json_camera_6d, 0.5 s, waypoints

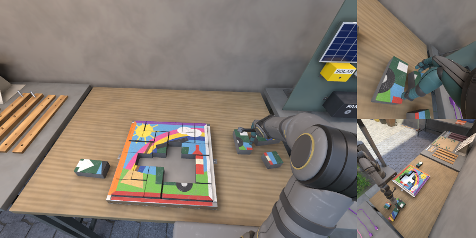R 323 71 757, 2 66 75, 39 -70 60, 69, tips 13 -2 104, 18 80 106, 3 80 106. Base. Camera 669, 0 -70 -71
{"arm": {"position": [0.323, 0.071, 0.757], "rotation": [-0.919, -0.283, 0.275, 0.394, -0.698, 0.598], "gripper": 0.069, "thumb": [0.013, -0.002, 0.104], "index": [0.018, 0.080, 0.106], "middle": [0.003, 0.080, 0.106]}, "base": [0.000, 0.000, 0.000]}

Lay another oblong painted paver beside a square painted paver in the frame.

{"arm": {"position": [0.420, 0.052, 0.785], "rotation": [-0.989, 0.104, -0.105, -0.148, -0.705, 0.694], "gripper": 0.069, "thumb": [0.013, -0.002, 0.104], "index": [0.018, 0.080, 0.105], "middle": [0.003, 0.080, 0.106]}, "base": [0.000, 0.000, 0.000]}
